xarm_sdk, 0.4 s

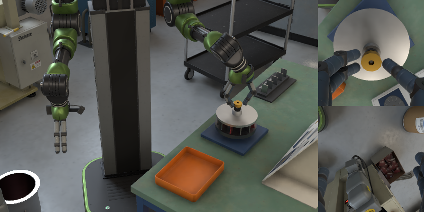R 397 -283 73, 27 -5 -96, 96 -9 27, 126, tips 0 -75 146, 12 74 147, -12 74 147. L 403 361 154, -1 -1 -100, 10 99 -1, 33, tips 0 26 146, 12 -24 147, -12 -24 146. Base. Camera 1739 -213 1084, -82 17 -55, 20 98 0
right.set_servo_cartesian([397.2, -282.7, 73.2, 164.3, 1.3, 84.5])
right.set_gripper_position(850)
right.move_thumb(0.0, -74.9, 145.6)
right.move_index(11.5, 73.7, 146.7)
right.move_middle(-11.5, 73.7, 146.7)
left.set_servo_cartesian([403.3, 360.5, 153.8, -179.5, -0.5, 174.0])
left.set_gripper_position(225)
left.move_thumb(0.0, 26.5, 145.5)
left.move_index(11.5, -24.4, 146.5)
left.move_middle(-11.5, -23.5, 146.2)
base.move(0.0, 0.0, 0.0)

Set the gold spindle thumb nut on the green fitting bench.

right.set_servo_cartesian([397.6, -282.5, 73.2, 164.3, 1.3, 84.5])
right.move_index(11.5, 73.6, 146.8)
right.move_middle(-11.5, 73.6, 146.8)
left.set_servo_cartesian([403.8, 361.8, 151.3, -180.0, 0.1, 133.0])
left.set_gripper_position(172)
left.move_thumb(0.0, 21.4, 145.5)
left.move_index(11.5, -20.7, 146.6)
left.move_middle(-11.5, -21.0, 146.2)
base.move(0.1, 0.0, 0.0)
